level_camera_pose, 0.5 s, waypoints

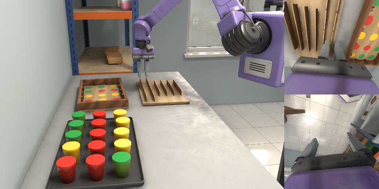R 709 124 1521, 0 100 0, -84 0 -53, 94. L 1 332 1171, 0 100 -1, -99 0 -10, 20. Base. Camera 425, 0 35 94, 100 1 0
R677531630500600500416500447094 L500583543500600499401500490020 B500500500

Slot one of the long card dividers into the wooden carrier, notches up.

L500599543500600499401500489020
